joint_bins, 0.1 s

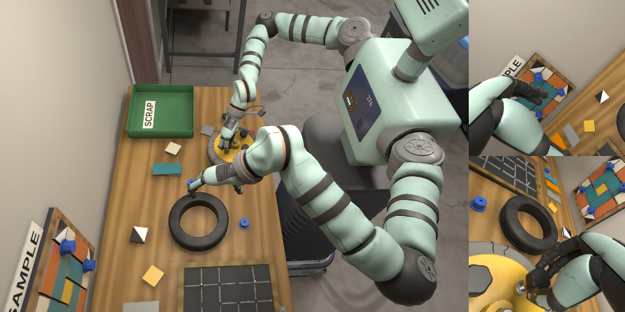R joints 64 50 -79 110 67 -51 44, 423 -56 1022, 0 0 -100, 59 81 0, 21, tips 12 23 104, 21 56 105, 5 55 105. L joints 78 79 -51 109 108 -97 79, 488 278 1310, 0 0 -100, -100 0 0, 81, tips 13 10 103, 20 -89 104, 5 -89 105. Torso joints 408. Base. Camera 523 581 1898, -11 -55 -83, -99 7 9

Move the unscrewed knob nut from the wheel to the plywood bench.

130 129 129 129 131 127 129 20 128 128 128 128 128 128 128 128 128 128 128 128 128 128 128 128 255 128 128 128 128 128 128 128 128 128 128 128 128 128
